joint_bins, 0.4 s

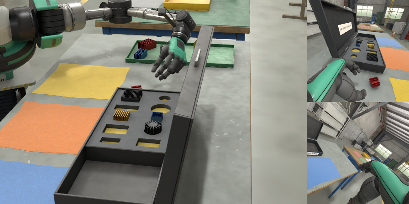R joints 20 111 42 125 87 -68 53, 498 -249 316, 43 0 -90, 90 0 43, 96, tips 15 -12 123, 21 106 124, 4 106 125, -13 107 122, -28 104 102. L joints 119 108 -97 88 139 -73 -20, 428 496 73, -3 -66 -75, -99 12 -6, 50, tips 15 -14 124, 24 -79 126, 6 -79 125, -10 -40 66, -21 -39 60. Torso joints 118. Base. Camera 1809 -104 719, -82 35 -45, 39 92 -1

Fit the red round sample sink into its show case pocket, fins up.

128 128 128 128 128 128 128 255 128 128 128 128 128 128 128 128 128 128 128 128 128 128 128 129 124 124 122 135 125 121 132 128 128 128 128 128 128 128 128 128 128 128 128 128 128 128 128 128 128 128
